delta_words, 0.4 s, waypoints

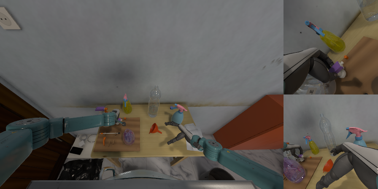R 163 587 238, -85 53 6, 7 0 100, 96, tips 15 -12 123, 24 106 124, 6 106 126. L -193 655 371, -14 99 2, 0 2 -100, 17, tips 14 -28 125, 22 -60 125, 4 -60 126. Base. Head 0 46. Camera 743, 0 72 70, 100 0 0

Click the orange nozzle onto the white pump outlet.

R left 2 up 1 away 7 tipaway 2 ccw 4 tipright 6 close 14t500514501i500487501m500490499 L right 1 up 28 near 9 tipaway 1 close 15t501479494i499512495m501509496 B500500500
